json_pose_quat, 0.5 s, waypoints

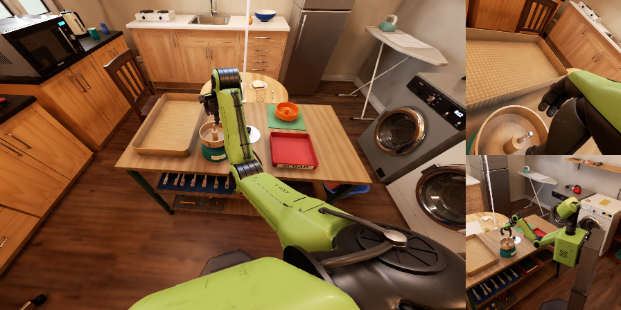R 655 -75 217, 0 0 -100, 97 24 0, 54, tips 15 12 125, 24 81 125, 6 81 126, -10 40 66. Base. Head -15 52. Camera 123 -19 632, 60 -16 -79, -26 -97 0
{"arm": {"position": [0.655, -0.075, 0.217], "rotation": [0.000, -0.617, -0.787, 0.001], "gripper": 0.054, "thumb": [0.015, 0.012, 0.125], "index": [0.024, 0.081, 0.125], "middle": [0.006, 0.081, 0.126], "ring": [-0.010, 0.040, 0.066]}, "base": [0.000, 0.000, 0.000], "head": [-0.260, 0.906]}

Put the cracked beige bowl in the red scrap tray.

{"arm": {"position": [0.655, -0.074, 0.201], "gripper": 0.045, "thumb": [0.015, 0.017, 0.125], "index": [0.024, 0.076, 0.125], "middle": [0.006, 0.074, 0.126], "ring": [-0.010, 0.041, 0.065]}, "head": [-0.259, 0.904]}
